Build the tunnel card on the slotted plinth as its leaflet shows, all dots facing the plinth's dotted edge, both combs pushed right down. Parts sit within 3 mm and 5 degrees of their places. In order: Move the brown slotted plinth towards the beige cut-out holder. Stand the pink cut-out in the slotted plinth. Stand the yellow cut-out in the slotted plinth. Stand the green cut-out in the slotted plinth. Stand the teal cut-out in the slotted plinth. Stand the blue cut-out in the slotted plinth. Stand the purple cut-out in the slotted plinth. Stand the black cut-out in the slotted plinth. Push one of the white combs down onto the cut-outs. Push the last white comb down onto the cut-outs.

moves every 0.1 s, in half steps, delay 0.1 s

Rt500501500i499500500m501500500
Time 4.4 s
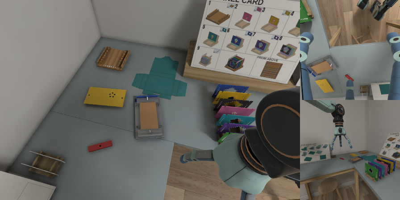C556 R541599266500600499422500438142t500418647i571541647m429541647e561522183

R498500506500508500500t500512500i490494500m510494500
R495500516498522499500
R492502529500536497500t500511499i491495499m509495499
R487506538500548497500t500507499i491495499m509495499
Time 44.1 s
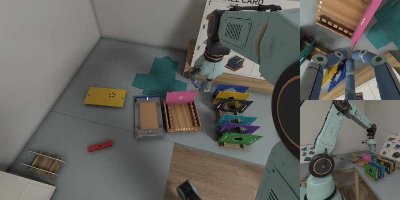C556 R560625348500600500501500600010t500487647i511507647m489507647e549531268

R599500500500510500500
R599502500498510499500
R594504499498510499500
R587506499501508498500
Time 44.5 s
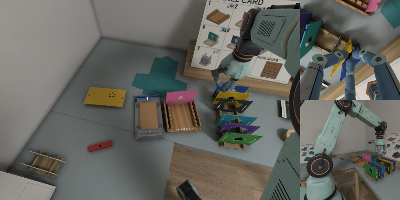C556 R581626348500600500509500600010t500487647i511507647m489507647e555532271

R567508499501506498500
R543508499500504500500
R519506501
hold
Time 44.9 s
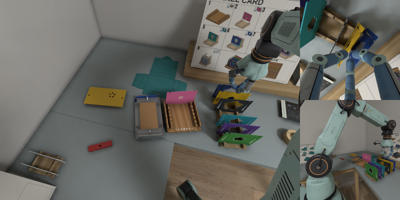C556 R589627348499600500511500599010t500487647i511507647m489507647e559534273

hold
R498500499
R500502500t500496500i503502500m496502500
R500510500
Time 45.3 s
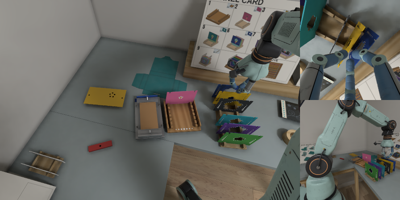C556 R589628348500600500511500599012t500486647i512507647m489507647e559534273

R497522500
R497528500
R500528500
R500522500
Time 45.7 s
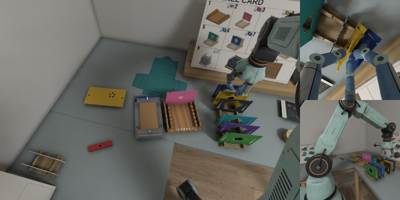C556 R588633348500600500511500599018t500483647i514509647m485509647e560535275

R500514500
R500508500
hold
hold
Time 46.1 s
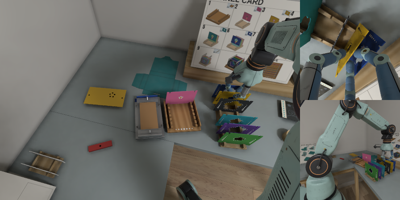C556 R588635348500600500511500599018t500483647i514509647m485509647e560535276

hold
Rt500506500i495497500m504497500
hold
Rt500506500i495497500m504497500
Rt500506500i494496500m505497500
Rt500506500i494497500m505497500
